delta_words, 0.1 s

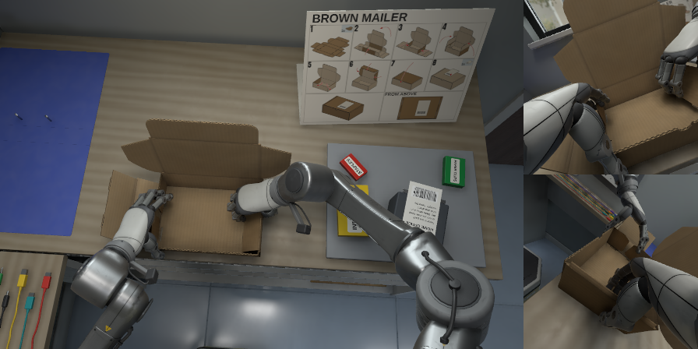R -17 986 241, 0 100 -1, -100 0 1, 39, tips 14 21 134, 25 77 135, 6 76 134, -11 74 130. L -223 963 209, 29 94 16, 0 17 -99, 104, tips 8 17 129, 25 -119 132, 7 -119 132, -12 -119 128. Base. Camera 1882, 0 94 33, 100 0 0

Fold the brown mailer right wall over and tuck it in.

R right 0 close 3t500502499i500499500m500499500r500500500 L right 1 down 9 away 4 tipaway 2 ccw 1 tipleft 4t500500501i500500499m499500500r501500501 B500500500
